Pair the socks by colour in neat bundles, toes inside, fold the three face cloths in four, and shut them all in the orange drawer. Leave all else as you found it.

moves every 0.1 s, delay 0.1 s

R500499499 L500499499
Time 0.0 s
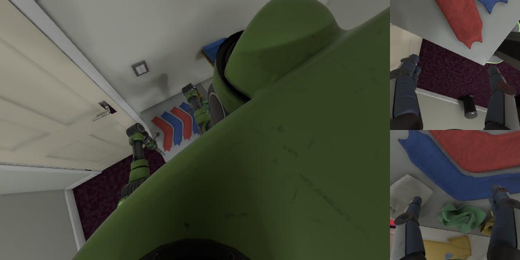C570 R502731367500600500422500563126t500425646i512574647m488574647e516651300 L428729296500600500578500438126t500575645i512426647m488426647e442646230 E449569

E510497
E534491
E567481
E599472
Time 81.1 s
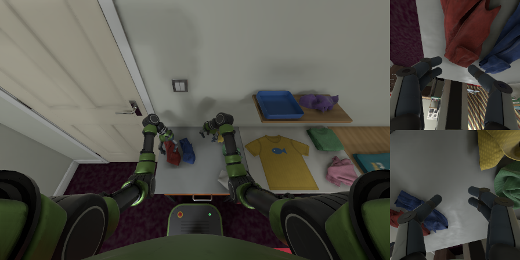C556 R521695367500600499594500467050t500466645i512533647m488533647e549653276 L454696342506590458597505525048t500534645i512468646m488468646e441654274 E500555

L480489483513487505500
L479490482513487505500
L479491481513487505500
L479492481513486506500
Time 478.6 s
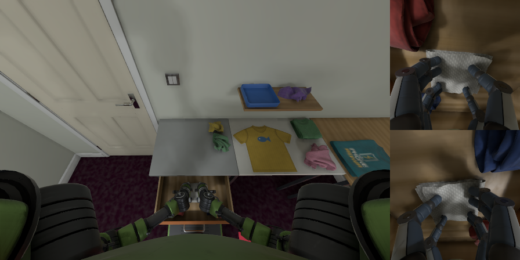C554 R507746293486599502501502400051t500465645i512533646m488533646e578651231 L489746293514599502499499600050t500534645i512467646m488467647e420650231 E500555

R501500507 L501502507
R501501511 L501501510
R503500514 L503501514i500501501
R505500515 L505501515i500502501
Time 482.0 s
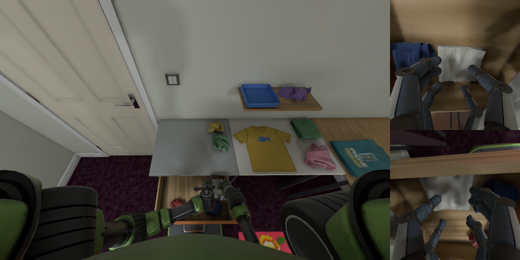C554 R541734295485599508502509400052t500465645i512535647m488533646e562641199 L522733296514599508500492600050t500534645i512467647m488467647e438655245 E500555

R495465495505500500500 L488465495505500500500
R495465497505500500500 L487464498505500500500
R496464500504500500500 L486465500504500500500
R497465502504500500500 L485465502504500500500
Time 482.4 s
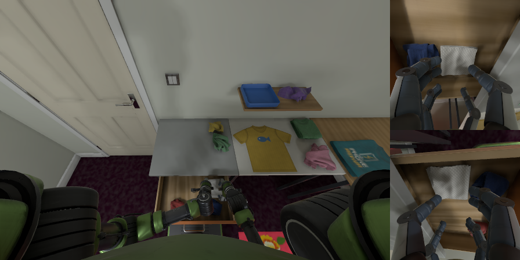C554 R540722294485598514502515401051t500465645i512533647m488533646e569636192 L517720294514598514500486599050t500534645i512467647m488467647e429654243 E500555

R498466504504500500500 L485466503504500500500
R498468505504500500500 L485468504504500500500
R498470505504500500500 L487471505504500500500
R499475504503500500500 L489476505
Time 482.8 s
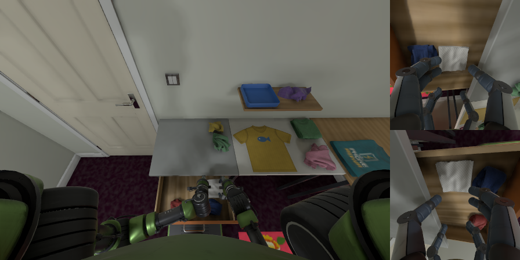C554 R539712295485597518502518402051t500465645i512533647m488533646e571634190 L513711295514597518500482598050t500534645i512467647m488467647e424653241 E500555

R499480503 L492480504503500500500
R500487502502500500500 L495487502
L497493501
hold
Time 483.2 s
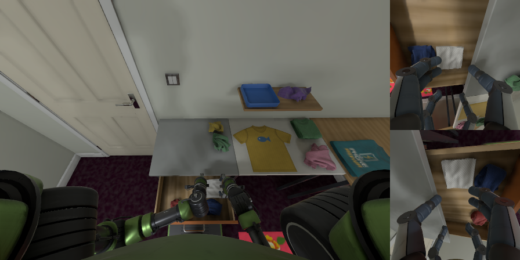C554 R539706296485597521502521402051t500465645i512533647m488533646e573632188 L511704297514597521500479598050t500534645i512467647m488467647e421652240 E500555

R500500500500500500500
hold
hold
hold
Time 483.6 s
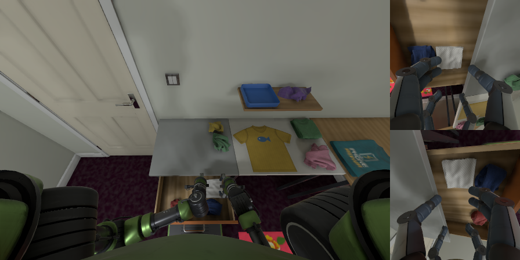C554 R539706296485597521502521402051t500465645i512533647m488533646e572632188 L511704297514597521500479598050t500534645i512467647m488467647e421652240 E500555

R500499503499503500500t500508500i500492500m500492500 L498499501500499500500t500495500i500505500m500505500
R501498507499506500500t500512500i500488500m500489500 L496498502500499499500
R503496512498510500500m500489500 L493496504500498498500t500495500i500505500m500505500
R504495516497514500500t500507498i500494499m500495499 L491495505500497497500t500495500i500505500m500505500
R504494519496518501500t500502500i500497500m500498500 L490494506500496496500t500493499i500506499m500506499
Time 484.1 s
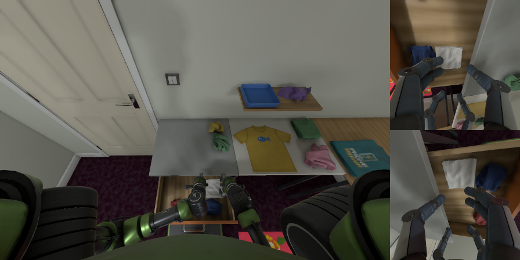C554 R539706298486597520495520402030t500476645i512523647m488524646e572636191 L509705297515597521498479598041t500529645i512471647m488472647e419653238 E500555

R505494521496520501500t500506499i500495499m500496500 L489494506500496496500t500497500i500503500m500503500
R505493522496521501500t500515495i500488496m500488497 L488493506500496496500t500491497i500507498m500507498
R506493523496521500500t500501500i500498500m500499500 L488493506500496496500t500501500i500500501m500500501
R506493523496522500500t500496502i500503501m500501501 L488493506500496495500t500502501
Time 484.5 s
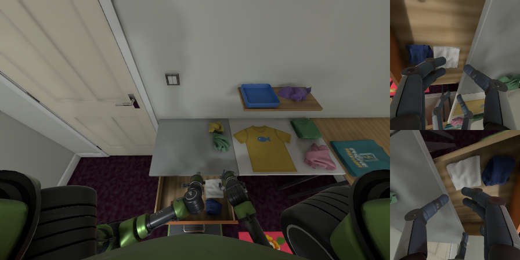C554 R541703305489598518474515405014t500485643i512516644m488517645e572640199 L506701300519596522493479598028t500522644i512477646m488477646e417651236 E500555

R506493523495522500500m500505502 L488493507500496495500i500497501m500497501
R506493522495521500500 L488493507500496495500i500499500
R506493522495521500500 L488493507500496496500
R506494522496521500500 L488493506500495496500
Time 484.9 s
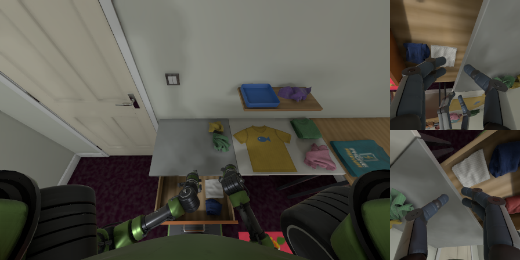C554 R544701312493599515452510413025t500479646i512521646m488521646e568646209 L502699302523595522487480597034t500526646i512475647m488475647e415649233 E500555

R506494523496521500500 L488493506500495496500
R506494523496521501500 L488493507501496496500
R506495523495521501500 L487493508501496495500
R507497524496521500500 L486493509500496494500
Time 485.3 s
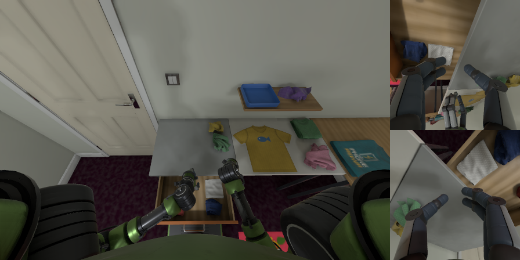C554 R545700319495599513435506425025t500478646i512521646m488521647e565650217 L499697304526594523482481596034t500526646i512475647m488475647e414649230 E500555

R507499525496521500500 L484493511499495492500
R508502525497521500500 L482493512498495490500
R508504525498522500500 L481494513498495489500
R509505526498522500500 L481494514498495489500
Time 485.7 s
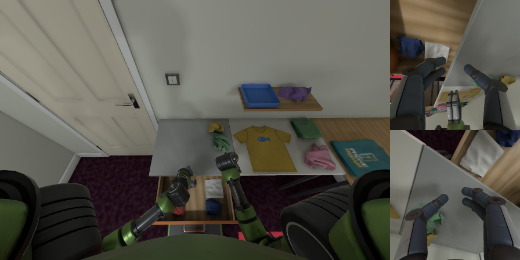C554 R548699327497600509419503442025t500478646i512521646m488521647e560653229 L494695307532592524476484596034t500526646i512475647m488475647e413647223 E500555

R509506526498522500500 L480494514498495489500
R509506526498521500500 L480494514498495489500
R509506526498521500500 L480494514498495489500
R509506526498521500500 L480494514498496489500
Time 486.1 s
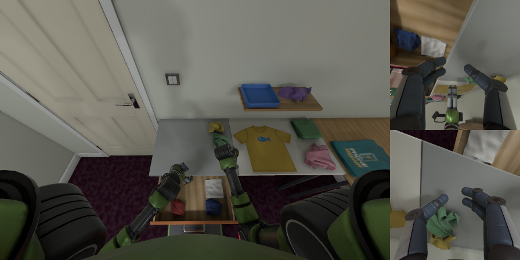C554 R551701336499600507406501466025t500478646i512521646m488521647e555655244 L487693312543587523468491594034t500526646i512475647m488475647e420645212 E500555

R510506526498522500500 L480494515498495489500
R510506526498522500500 L480494515498495489500
R509506526498522500500 L480494515498495489500
R509506526498521500500 L480493515499495489500
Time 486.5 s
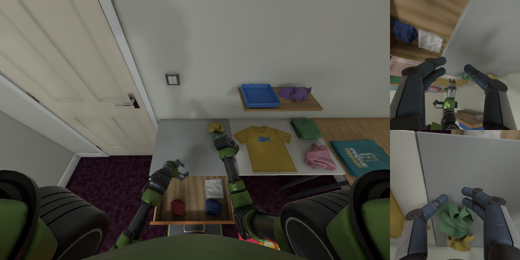C554 R554703344500600505401500487025t500478646i512521646m488521647e553655254 L482691317551583523463497593034t500526646i512475647m488475647e428645207 E500555

R509506526498521501500 L480493514499495489500
R510505526498521501500 L480494514499495489500
R510505526498521500500 L481494514498495489500
R509505524498521500500 L482494513498496489500
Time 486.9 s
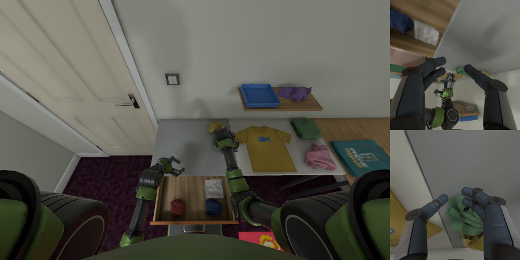C554 R557706353500600502401499514025t500478646i512521646m488521647e551652271 L475689322561575525458505590034t500526646i512475647m488475647e441646207 E500555

R508505522498520500500 L483494512498496489500
R506504518499516500500 L486495509499497492500
R505502514499511500500 L489496507499498494500
R503501508 L493497504
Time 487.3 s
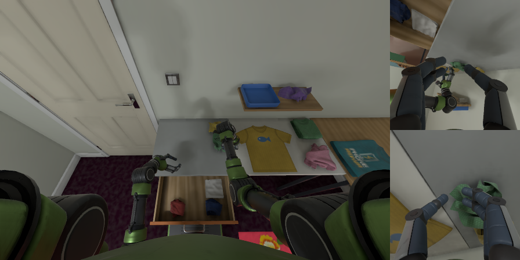C554 R559708360500600500406500533025t500478646i512521646m488521647e551649279 L470687326568569526455511589034t500526646i512475647m488475647e446647209 E500555

R501500504500503500500
hold
L499500499500499500500
hold
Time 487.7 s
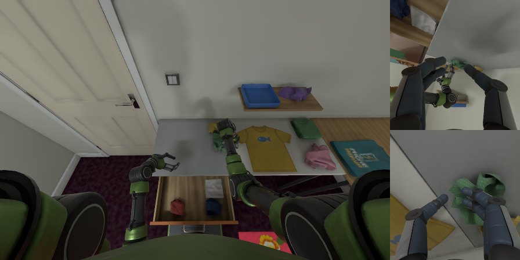C554 R560708362500600500408500538025t500478646i512521646m488521647e551648283 L469687327569567526455513588034t500526646i512475647m488475647e448648211 E500555

L500500499
hold
hold
R501502500
R501505500
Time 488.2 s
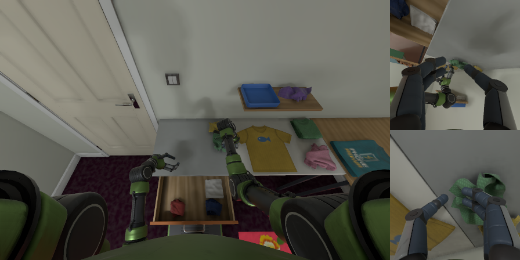C554 R560708362500600500408500538025t500478646i512521646m488521647e551648283 L469687327569567527454513588034t500526646i512475647m488475647e448648211 E500555

R501509501500501501500
R501512501500502501500
R501513501
R501514500
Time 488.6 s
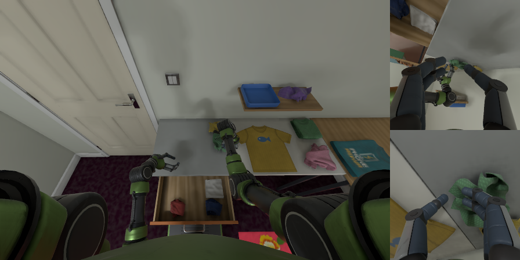C554 R560711363499600500408500539025t500478646i512521646m488521647e551647284 L469687327569567527454513588034t500526646i512475647m488475647e448648211 E500555

R500512500
R500510499
hold
hold
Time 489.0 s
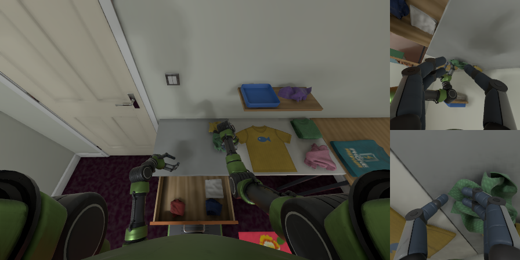C554 R561715363499600500408500540025t500478646i512521646m488521647e551647285 L469687327569567527454513588034t500526646i512475647m488475647e448648211 E500555

hold
R500500499
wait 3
R500500499
hold
R500501499
R500501499
